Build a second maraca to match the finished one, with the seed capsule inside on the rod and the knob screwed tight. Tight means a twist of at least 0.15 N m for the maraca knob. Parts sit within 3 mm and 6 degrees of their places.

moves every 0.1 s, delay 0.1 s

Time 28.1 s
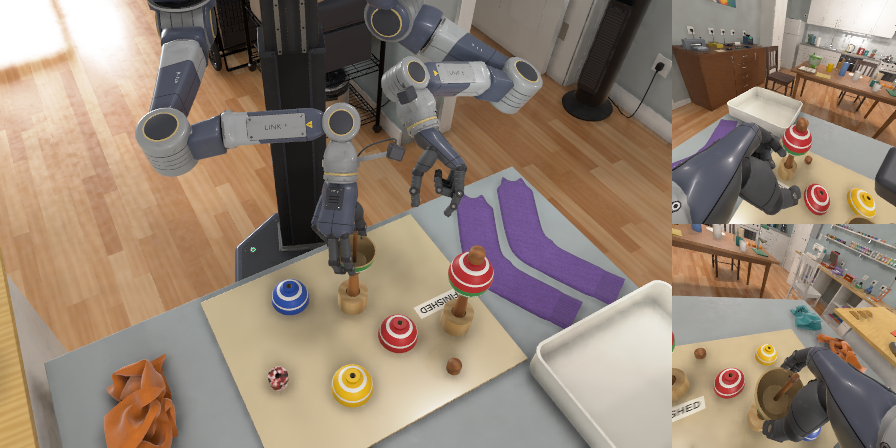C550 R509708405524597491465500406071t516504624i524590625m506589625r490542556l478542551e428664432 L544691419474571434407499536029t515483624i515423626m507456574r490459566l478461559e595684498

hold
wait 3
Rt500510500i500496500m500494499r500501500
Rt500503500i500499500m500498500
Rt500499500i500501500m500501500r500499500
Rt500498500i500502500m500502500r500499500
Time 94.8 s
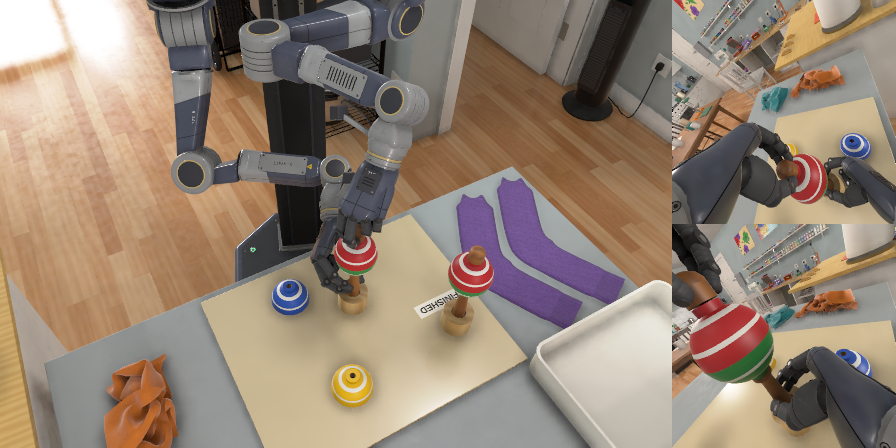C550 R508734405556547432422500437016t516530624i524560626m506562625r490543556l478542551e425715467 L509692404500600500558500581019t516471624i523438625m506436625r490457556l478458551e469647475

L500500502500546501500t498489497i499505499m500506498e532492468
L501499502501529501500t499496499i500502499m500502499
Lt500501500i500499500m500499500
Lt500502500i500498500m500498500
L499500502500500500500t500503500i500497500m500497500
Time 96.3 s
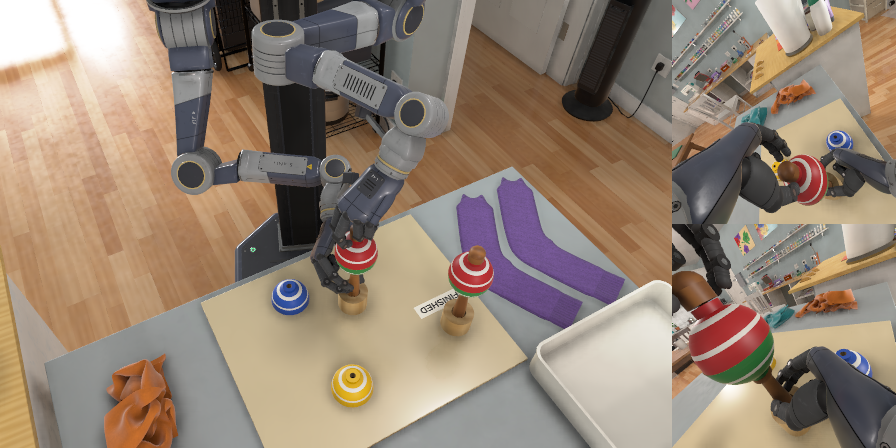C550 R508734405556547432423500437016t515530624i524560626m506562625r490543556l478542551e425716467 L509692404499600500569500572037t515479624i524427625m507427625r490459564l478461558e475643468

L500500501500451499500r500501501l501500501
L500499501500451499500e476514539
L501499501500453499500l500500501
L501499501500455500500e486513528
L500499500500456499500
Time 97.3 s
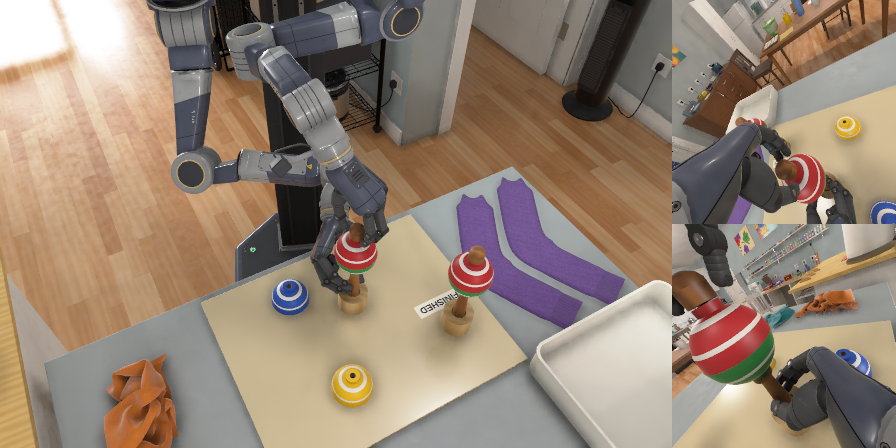C550 R508734405556547432423500437016t515530624i524560626m506562625r490543556l478542551e425715467 L509692404499600500417499556037t515479624i524427625m507427625r490460566l478461560e460659492

L501499501501451500500e516492466
L501500501501451501500
L501499501500462501500e519487467
L502499501500481500500
hold
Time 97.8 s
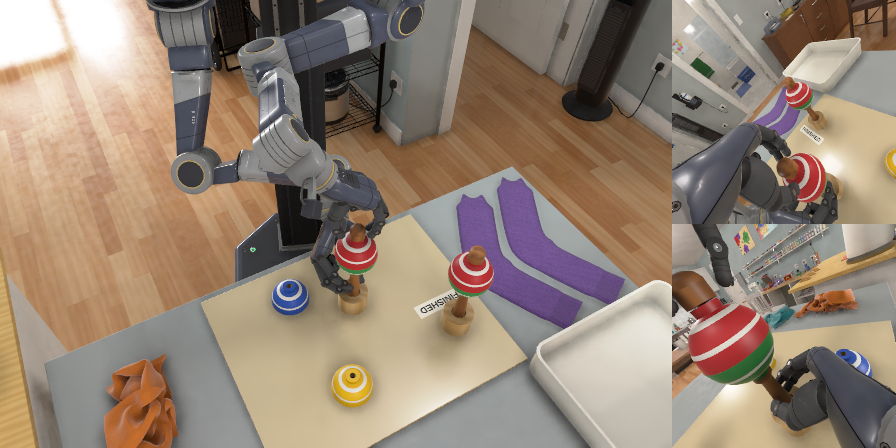C550 R508734405556547432423500437016t515530624i525559626m506562625r490543556l478542551e425715467 L509692404500600500402500480037t515479624i524427625m507427625r490460566l478461560e468657476

hold
hold
L501499501
L502499502501500501500t500496500i500503500m500504500
Li500504500m500505500
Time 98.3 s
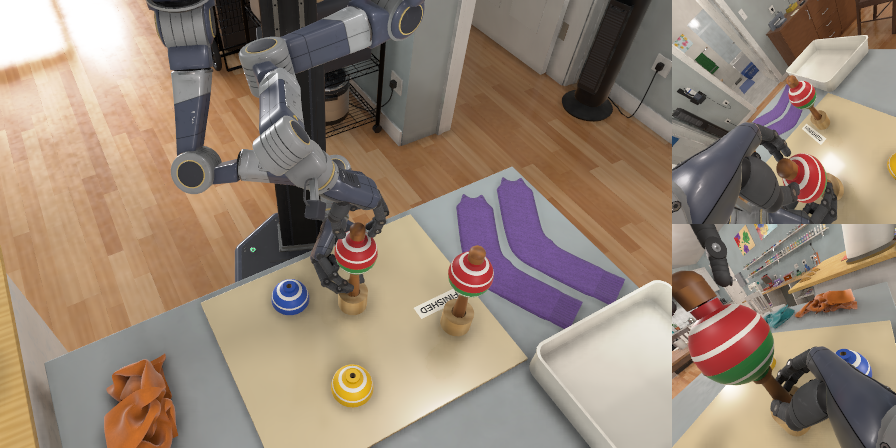C550 R508734405556547432423500437016t515530624i525559626m506562625r490543556l478542551e425715467 L509692404500600500402500479037t515479624i524427625m507427625r490460566l478461560e469656475

Lt500496500m500505500
Lt500496500i500504500m500505500
Li500504500m500505500
Lt500497500m500505500
Lt500496500i500504500m500501500
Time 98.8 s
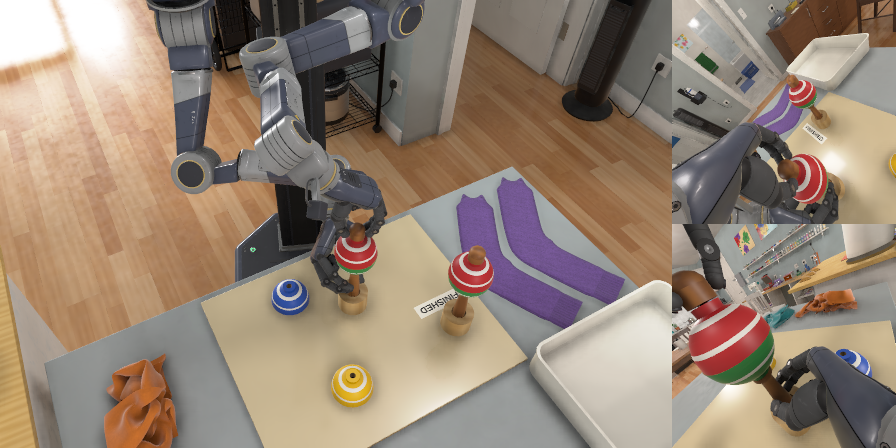C550 R508734405556547432423500437016t516530624i525559626m506562625r490543556l478542551e425715467 L510692405499600501402499478024t515474624i524434625m507435626r490460566l478461560e469656475

Lt500501500i500504500
hold
Lt500495499i500501500m500504499
Lt501487497i499502499m499506498r500500498l501500498
Lt501485497i499503499m499506498r500500497
L500499501499504500500t501488497i499504499m500506498l501500497
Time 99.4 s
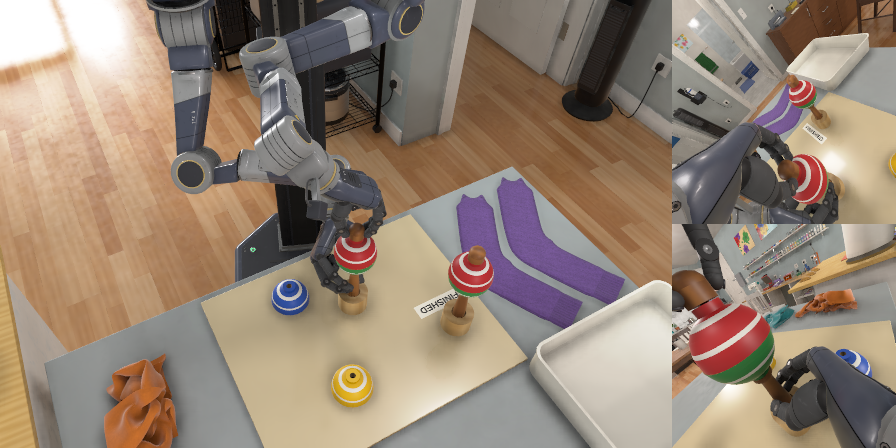C550 R508734405556547432423500437016t516530624i525559626m506562625r490543556l478542551e425715467 L510692404499600501402499478021t515472624i524436625m506436625r490460566l479461559e469656475

L500500501499521500500t501488497i499505498m500507497r500500497
L500500502500539500500i499506498m500508497r500500497l501500498e482506529
L500499502500547500500t500487496l500500498
L500499502499549500500t500485496i499507498m500508497r500500497l500500498e484497532
L501500501499548500500t500484495m500509497l500500498
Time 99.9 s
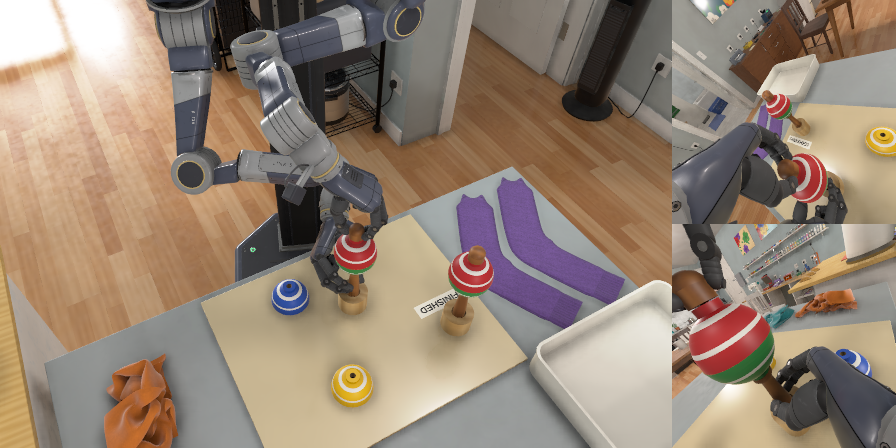C550 R508734405556547432422500437016t516530624i525560626m506562625r490543556l478542551e425716467 L509692405499600501404498526020t516471624i523436625m506436625r490460561l479461555e463658485

L501500501499547500500t499484495r500499497l500499498
L501500501499545500500l500499498e496474509
L500500502499543500500r500499498l500499498e499478501
L500500502499543500500e504494489
L501500501499544500500
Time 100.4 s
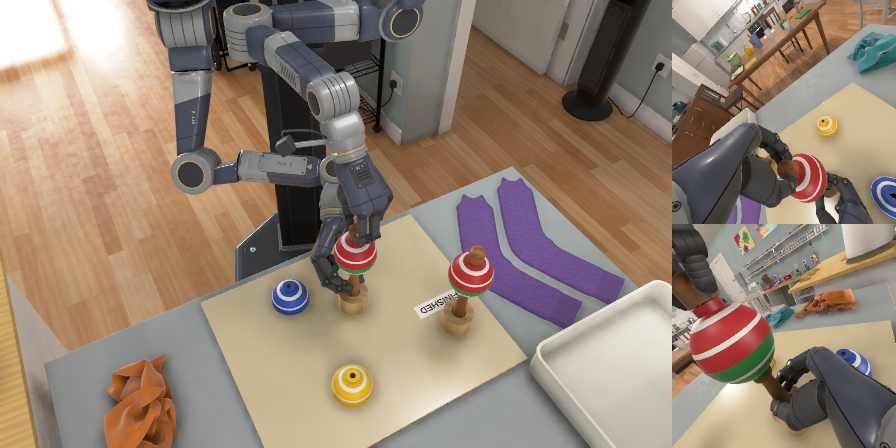C550 R508734405556547432422500437016t516530624i525560626m506562625r490543556l478542551e425715467 L509692405498600501457498590020t516471624i523436625m506436625r490459558l478459552e459649493

L501500501499546500500r500499499l500499499
L501500501499548500500
L501500501500549500500
L500500501500550501500r499498499e530488458
L500500501500550501500
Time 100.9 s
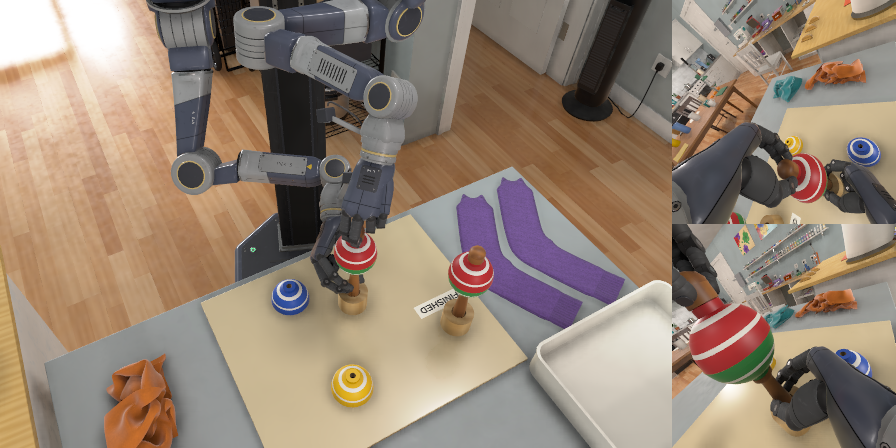C550 R508734405556547432422500437016t516530624i525560626m506562625r490543556l478542551e425716466 L509692404500600501541500591020t516471624i523436625m506436625r490458556l478458551e467643478

L500500501500549501500e533497464
L500500502500540501500t499491498i500504499m500505498
L501500502500521501500t500499500i500501500m500501500r500501500
Lt500501500i500499500m500499500
Lt500502500i500497500m500497500
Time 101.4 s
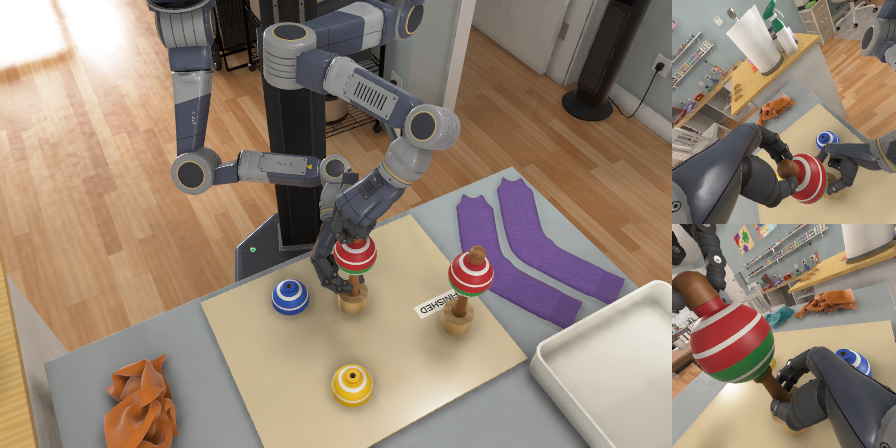C550 R508734405556547432422500437016t516530624i525560626m506562625r490543556l478542551e425716467 L509692404499600500591501540021t516472624i524436625m507436625r490457556l478458551e480642462

Lt500503500i500496500m500496500
L500500501t500506500i500493500m500492500r500501502l500501501
Lt499506500r501503503l500502504
Lr500501506l501503504
Lt500501500r500501504l501501505
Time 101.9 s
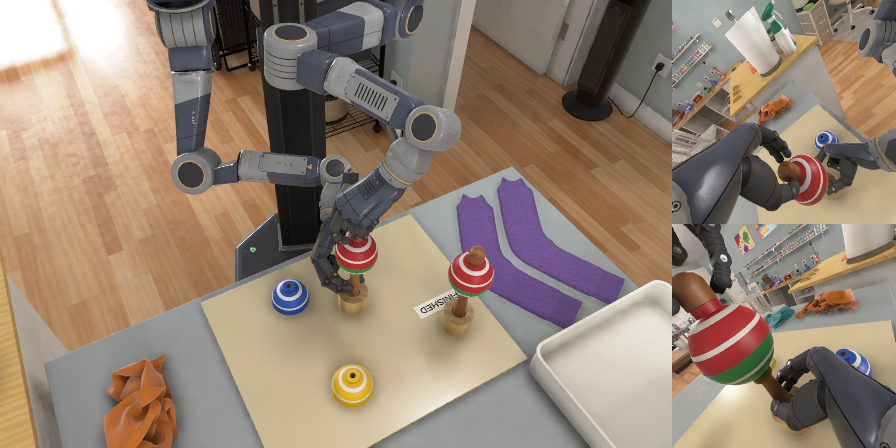C550 R508734405556547432423500437016t515530624i525559626m506562625r490543556l478542551e425716467 L509692404499600500592501540035t516478624i523429625m507428626r490459557l478459552e480642462

Lr500500503
L500499501500491500500t500499500r500500502l501500502
L500499501500472500500r500500502l500500502e482498517
L500499501500457499500r500500502l500500502
L500499502500452499500r500500502e469504535
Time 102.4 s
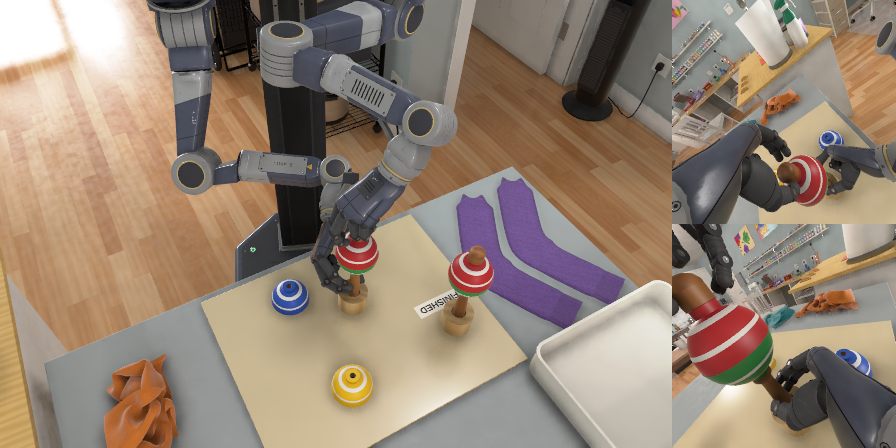C550 R508734405556547432423500437016t515530624i525559626m506562625r490543556l478542551e425715467 L509692404499600500582501557037t515479624i523428625m507427626r490460563l479461557e477641465

L500500502500451500500r500500502l501500501
L500500501501451500500r500500502e473511539
L500499501501452499500
L500499501500453499500
L500499500499455499500e487520525
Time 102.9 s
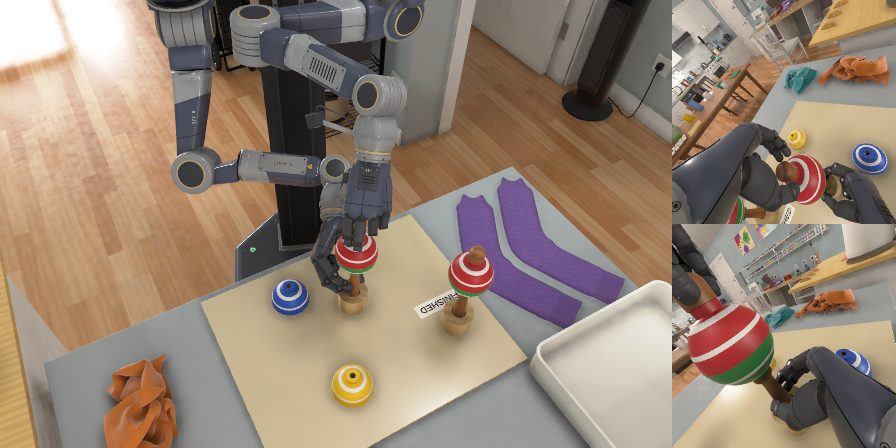C550 R508734405556547432423500437016t515530624i525559626m506562625r490543556l478542551e425715467 L509693405499600502506499600037t515479624i523428625m507427626r490460566l479461559e462646485

L500499500500456499500
L500499500500457499500
L500500501500455499500
L501500501501452500500
L501499500501451500500e511507476
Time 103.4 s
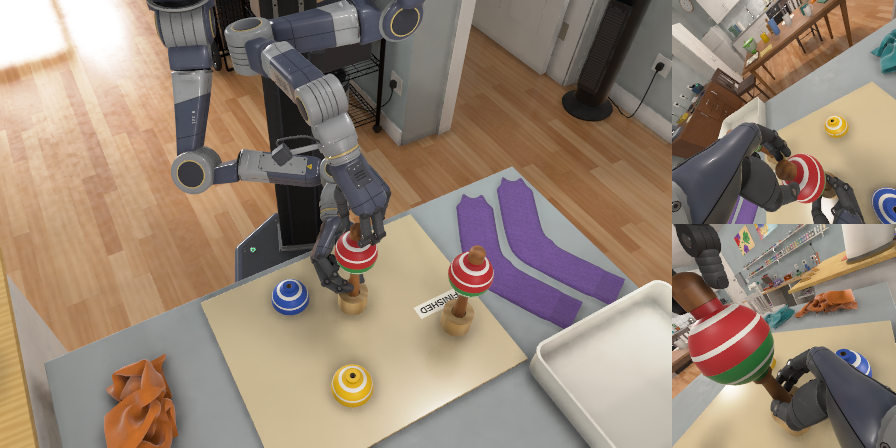C550 R508734405556547432423500437016t515530624i525559626m506562625r490543556l478542551e425715466 L509692405499600500430499572037t515479624i523428625m507427626r490460566l479461559e459658493

L501499500500451500500
L501499501500451500500e518494464
L501500502501453500500
L501499501501469500500
L501499501500488501500
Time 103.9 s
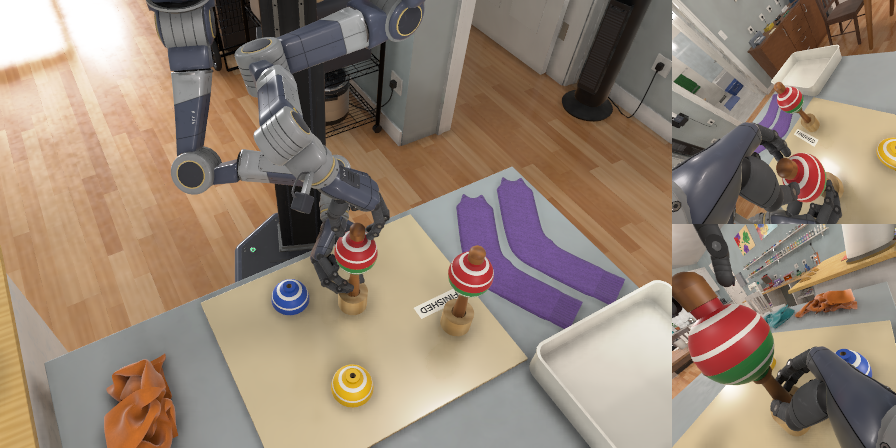C550 R508734405556547432423500437016t516530624i525559626m506562625r490543556l478542551e425716466 L509692404500600500401500489037t515479624i523428625m507427626r490460566l479461559e467659477

hold
L500499502500500501500
L501500501
L502500500
L503500501
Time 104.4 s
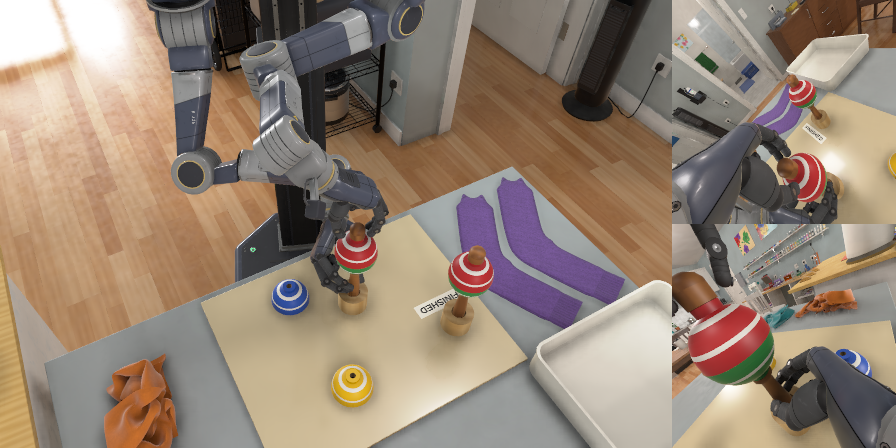C550 R508734405556547432423500437016t516530624i525559626m506562625r490543556l478542551e425716467 L509692405499600500402499478037t515479624i523428625m507427626r490460566l479461559e469658475

hold
L501499501
Lt500496500i500502501m500504500
Lt500495500i500504501m500506500
Lt500495500i500505500m500506500
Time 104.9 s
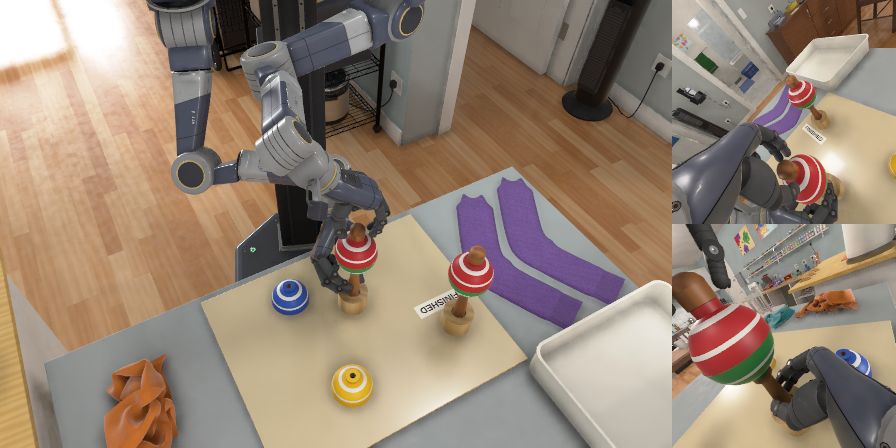C550 R508734405556547432423500437016t516530624i525559626m506562625r490543556l478542551e425716467 L510692404499600500402499479035t515478624i523428625m506428626r490460566l479461559e469658474

Lt500496500i500507500m500506500
Lt500496500i500507500m500506500
Lt500496500i500506500m500506500
Lt500499499i500502499m500502499
Lt501488497i499506498m499505497r500500499
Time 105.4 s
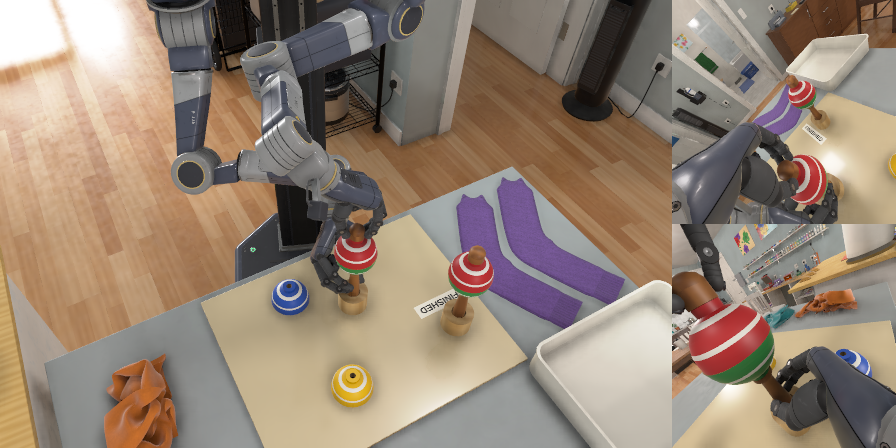C550 R508734405556547432422500437016t516530624i525559626m506562625r490543556l478542551e425716467 L510692404499600500402499479022t515474625i524437626m507436626r490460566l479461559e469658474

Lt502476492i498511496m499510495r500500497l500500498
Lt503468487i498515494m499515493
Rt506530488i495480491m500488495 L501499502500502500500t503470488i498516494r500500497l501500497
L500499502500519500500r500500497e490503515
L500499501500539500500t502478492i497512496m500512495r500500497l501499498
Ri497481492m499489495 L499499502500550500500t501479493r500500497l500500498e480505536
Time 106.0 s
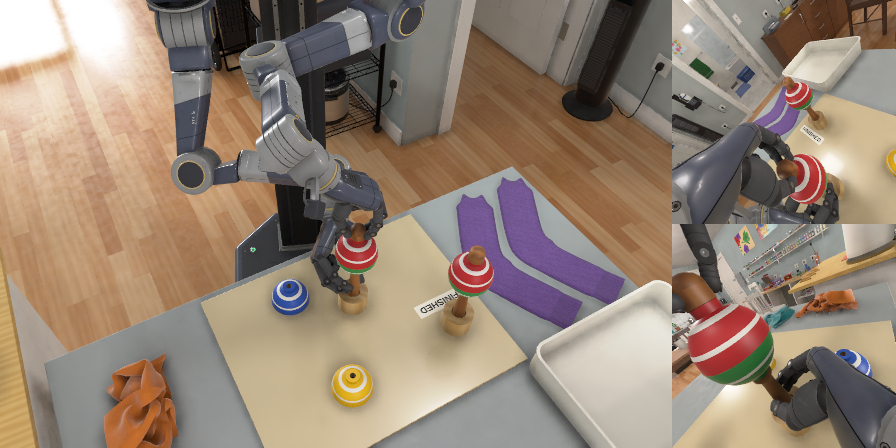C550 R508734405556547432423500437016t516530624i523560626m507562625r490543556l478542551e425715467 L510692404499600501400499490018t516470624i525438625m505436625r490460562l479461556e467659477

L500499502499552500500t501476492i497513496m500513495r500500497l500500498
L500499502499550500500t502473490i497515495m500514494l500500498e487492527
L501500501499548500500t502471488m500515493r500499498l500499498
L501500501499546500500l500499498
L501499501499544500500t501471488r500499498e500472498
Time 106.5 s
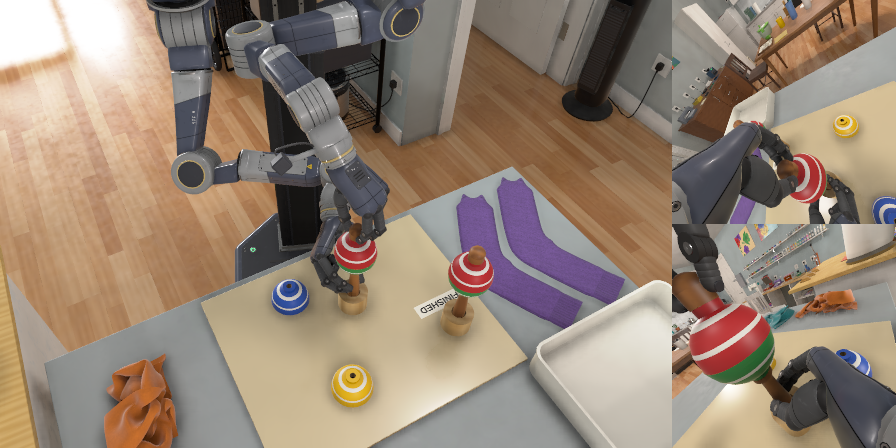C550 R508734405556547431422500437016t516530624i522560626m507561625r490543556l478542551e425715466 L509692404499600501432499573018t517471624i524438625m505437625r491460558l479460553e459657493

L500499501499537500500e503481491
L500499501499520500500
Rt504530488m499490496 Li498516494r499498499l500499499
Lt499477492i498513496m501512495
L501499502500500501500t499480494i498511497m501511496
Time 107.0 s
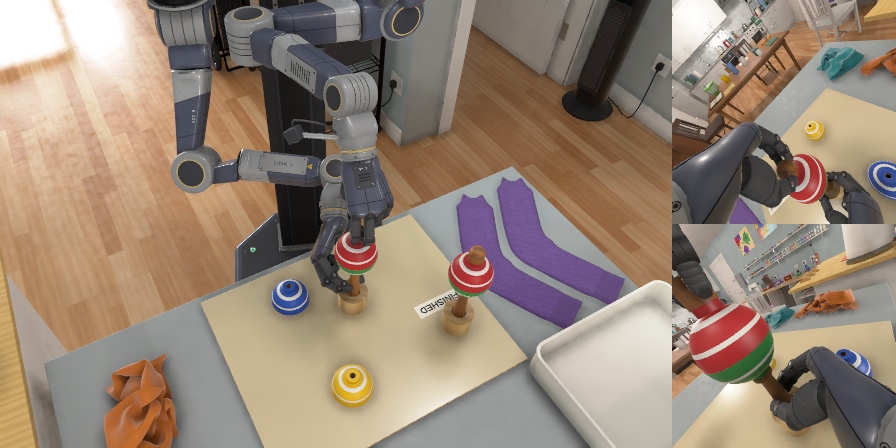C550 R508734405556547431422500437016t516530624i522560626m507561624r490543556l478542551e425715467 L509692404500600500477500597018t517470624i524438625m505437625r490459556l479459551e460650491

Li497511496r500499500
hold
L500499501500505500500
L500499501500517500500
L500500501500527500500e509493481
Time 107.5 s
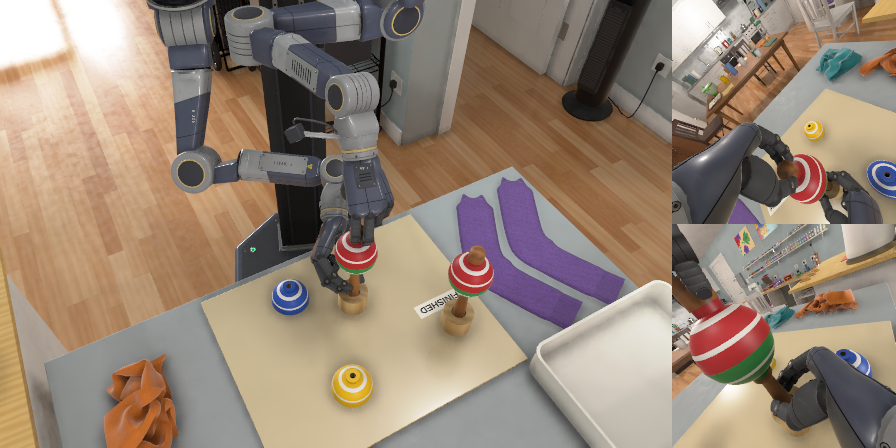C550 R508734405556547431422500437016t515530624i522560626m506562625r490543556l478542551e425715467 L509692404500600500479500598019t516471624i524438625m506437625r490457556l478458551e460649491

L501500501500531500500
L501499501500532501500t499475491i498512496m500511495
L500499501500533501500t500473489i498513495m500513494
L500499502500533500500t500470488i497515495m499514494
L500499502500532500500e520492473
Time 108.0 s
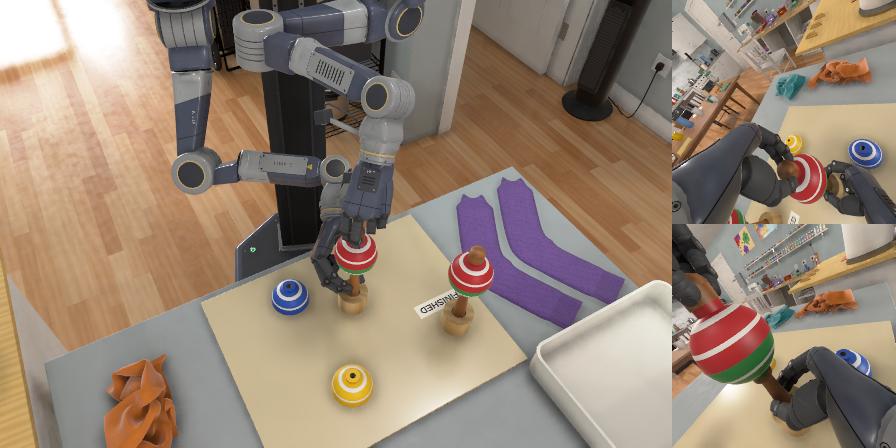C550 R508734405555547431422500437016t516529624i522560626m506561624r490543556l478542551e425716466 L509692404499600501534500594018t516471624i524438625m506437625r490457556l478458551e466645479

L500499501500527500500t498471488i497515494m500514494
L501499501500515500500i498516494
Rt502530488i498482493m500491497
hold
hold
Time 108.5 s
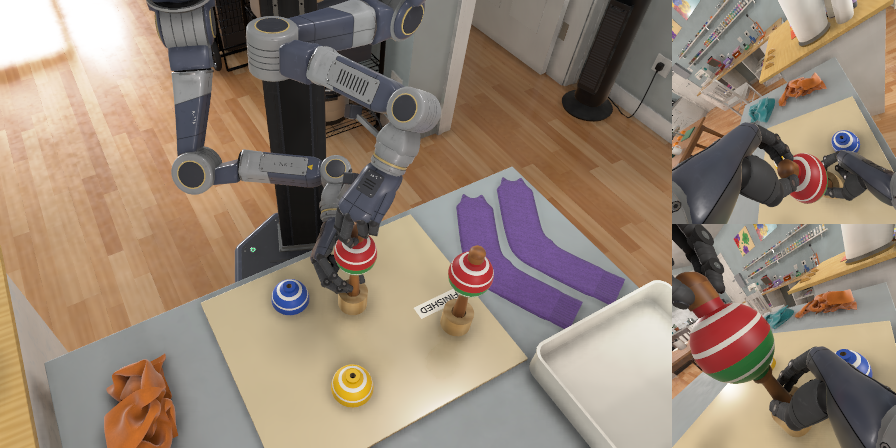C550 R508734405555547431422500437016t517529624i522559625m507561624r490543556l478542551e425715466 L509692404500600500566500575018t519470624i524438625m506437625r490457556l478458551e472643471

Lt495472488
L500500502500501500500
L500500502500510500500
Rt501531488m499492498 L500500502501521500500e515497484
L501500501501518500500
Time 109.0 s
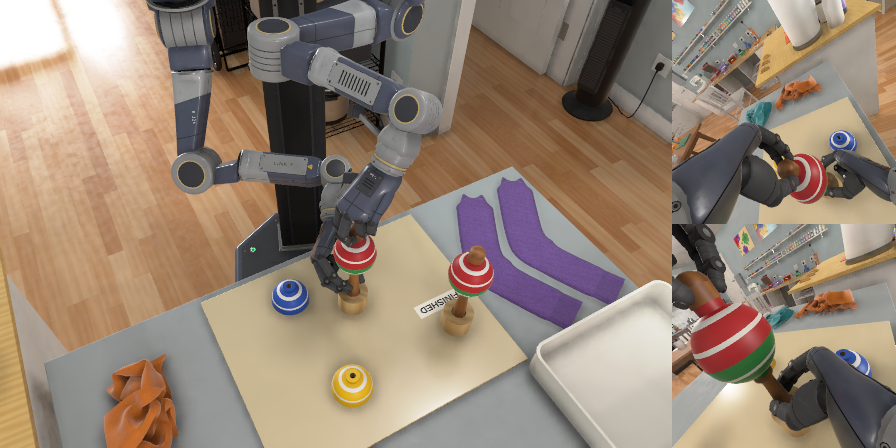C550 R508734405555547431422500437016t517529624i522559625m507561624r490543556l478542551e426715466 L509692404500600500573500568018t518470624i524438625m506437625r490457556l478458551e473643470

hold
hold
Lt494472488
Rt500531487i499483493m500491497
hold
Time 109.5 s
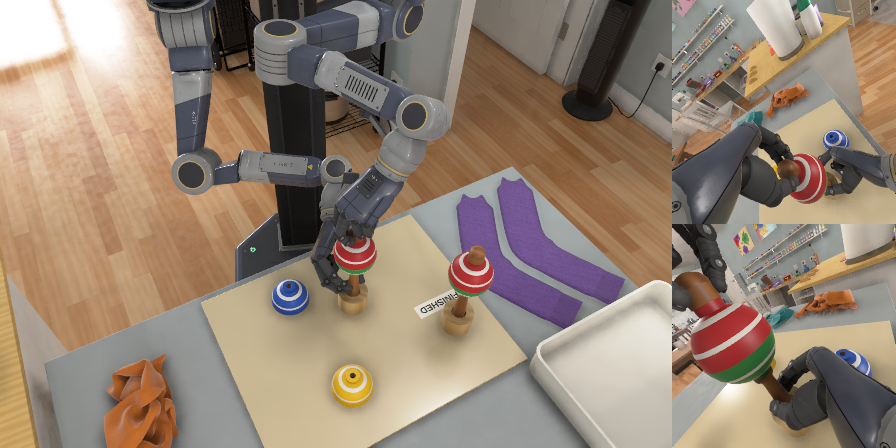C550 R508734405555547431422500437016t517529625i522559625m507561625r490543556l478542551e426716466 L509693404500600501580500560018t518470624i524438625m506437625r490457556l478458551e476642466

L500499501500505500500
L500499501500516500500
L500500501500520500500
L501500501500513500500
Lt494471488
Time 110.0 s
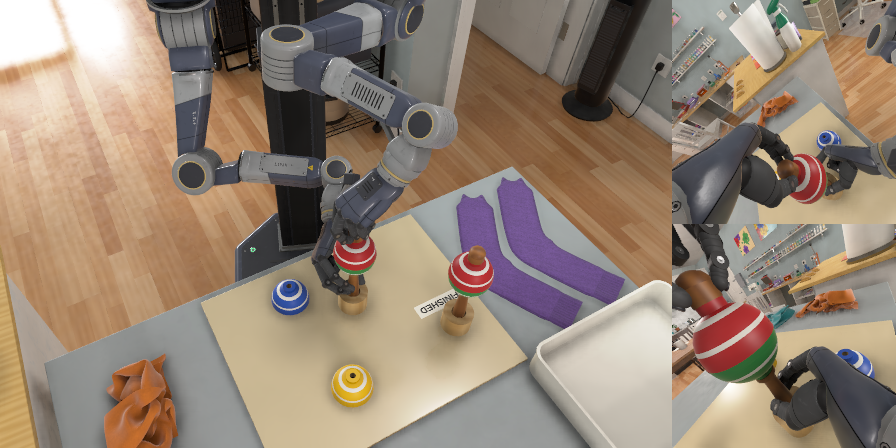C550 R509734404555547431422500437014t516531624i524558625m508562625r490543556l478542551e426715466 L509693404499600500590500543018t517471624i524438625m506437625r490457556l478458551e479643463

Rt500529488m499489496
hold
Rt499518494i498491497m499493498 Lt496482494i498509497m500508497
Rt500503500i500498500m500499500 Lt499497499i500502499m500502499
Rt500499500i500501500m500501500 Lt500501500i500499500m500499500
Rt500498500i500502500m500502500 Lt500502500i500498500m500497500
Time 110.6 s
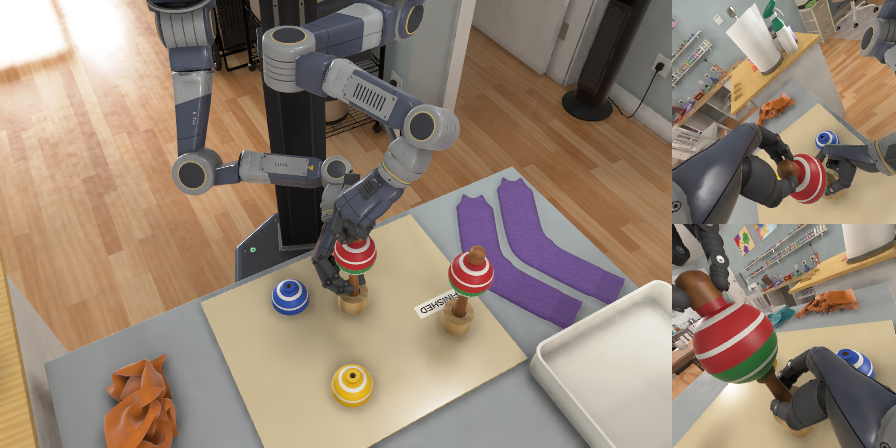C550 R509734404556547431422500437016t516530624i524558625m508563626r490543556l478542551e426715466 L509693404499600500591500542019t517471624i524438625m506437625r490457556l478458551e480643463

Rt500497499i500503499m500503499 Lt499503500i500497500m500496500
Rt500495499i500507499m500505499r500499501l500499501 Lt499505500i500493500m500494500r500501501l500501501
Rt499491500i500513500m499510500r500500503 Lt498509500i499489500m500491500r500502504
Rt499494500m499507500r500499504l501498505 Lt498506500i499492500l500501504
Ri499506500r500498507l501499503 Lt499503500r500501507l500501503
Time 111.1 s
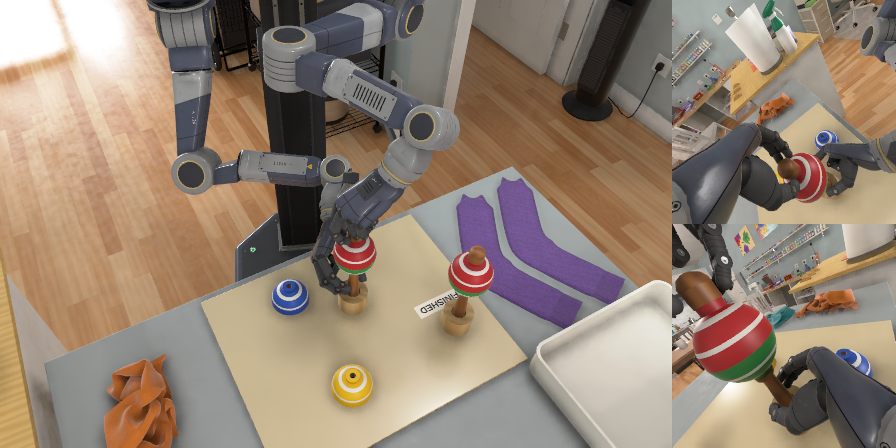C550 R508734405556547432423500437031t516524624i524568625m508570625r490542557l478541551e425716467 L509693404500600501591500542033t516478624i525430625m506430625r490458557l478459551e480643462

Rl501499506 Lm500499500l501501506
R497499504i500499500r500499504 L500495501r500500504e501493500
R490499513r500500502l500499504 L500486501r500500502l501501504e502483501
R482497522r500500502l500500502 L503479503r500500502l500500502e505479500
R475491527l500500501 L514479507e509482497
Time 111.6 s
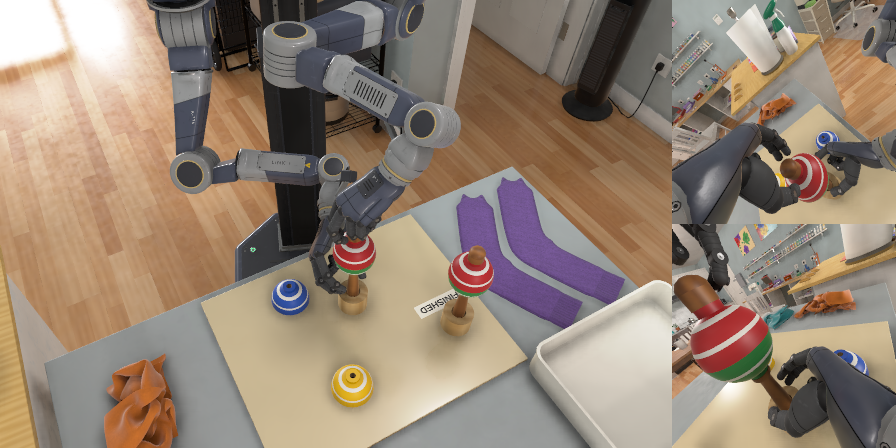C550 R506734407556547432423500437039t515520624i524573625m507573625r490540565l479539559e423716468 L509690404500600501591500542041t515481624i524426625m506425625r490459565l479461558e480640463

R471483527e474509525 L526483510e514489491
R468478525e472504521 L537490513e520494486
R467475522e471499512 L544495515e525492485
R468476518e472494502 L546496516e528487485
R471478515 L546495516e531486486
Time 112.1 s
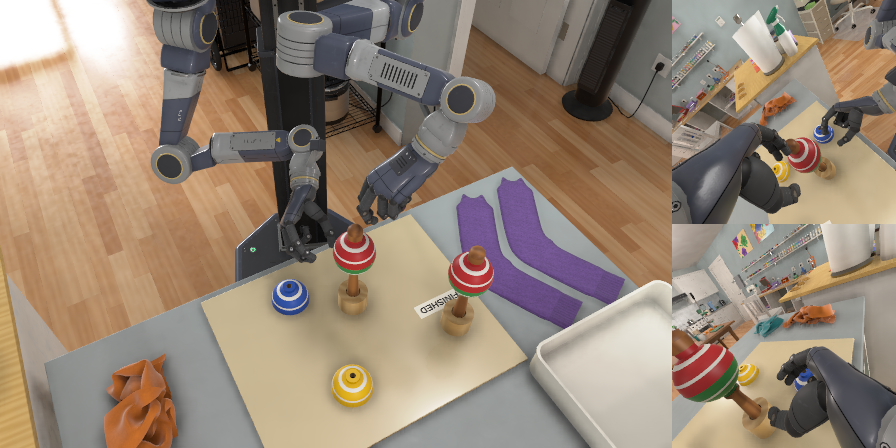C550 R491725421556547432423500437038t515520624i524573625m507573625r490540566l478539559e409720480 L525683409500600500591500542041t515481624i524426625m506425625r490459566l479461559e488633458

R475482514 L545495517e534486487
R481487511 L538496515e528488491
R491493506 L520498508
hold
hold
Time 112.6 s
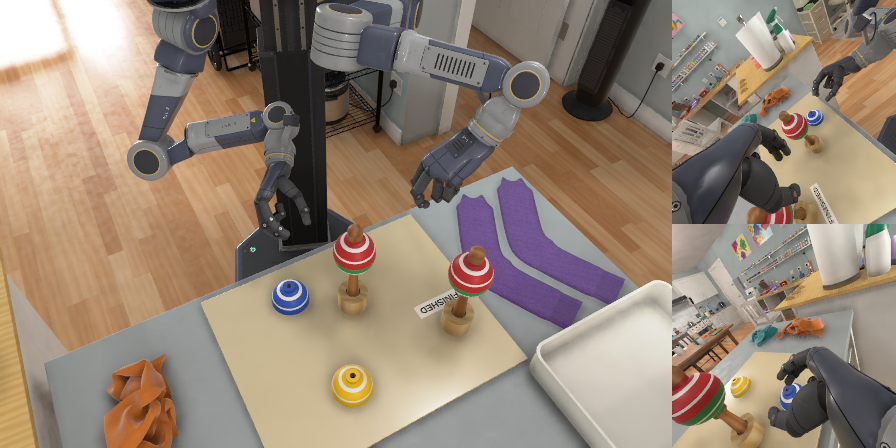C550 R479716427556547432423500437038t515520624i524573625m507574625r490540566l478539559e399716478 L545681416499600500591501542041t515481624i524426625m506425625r490459566l479461559e502626453

R499500500 L499499501
hold
hold
R500500502
hold
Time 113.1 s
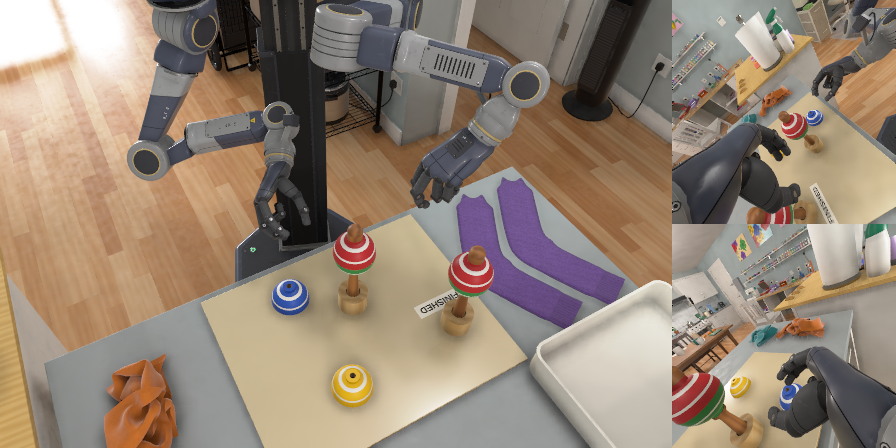C550 R479716427556547432423500437038t515520624i524573625m507574625r490540566l478539559e399716478 L545681416500600501591500542041t515481624i524426625m506425625r490459566l479461559e502627453

hold
hold
hold
hold
hold
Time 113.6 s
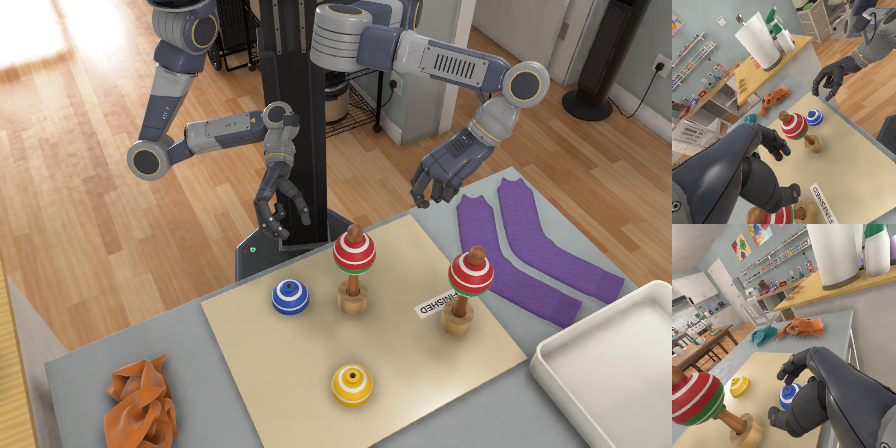C550 R479716427556547432423500437038t515520624i524573625m507574625r490540566l478539559e399716478 L545681416500600501591500542041t515481624i524426625m506425625r490459566l479461559e502627453

hold
hold
hold
hold
hold
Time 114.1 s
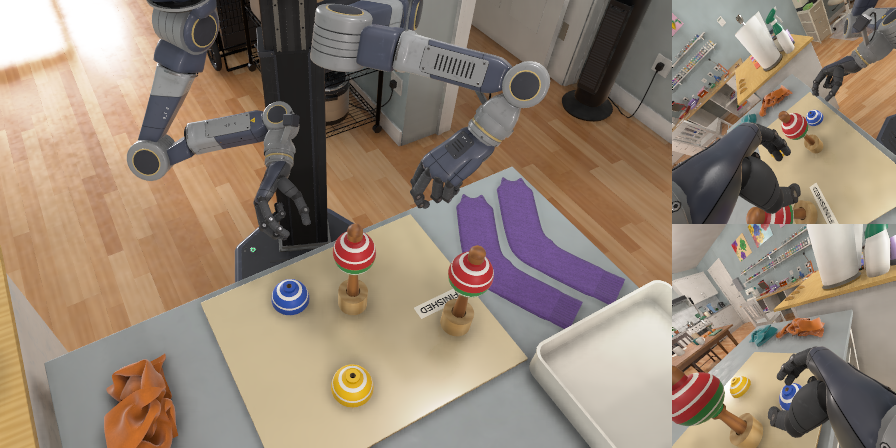C550 R479716427556547432423500437038t515520624i524573625m507574625r490540566l478539559e399716478 L545681416500600501591500542041t515481624i524426625m506425625r490459566l479461559e502627453

done
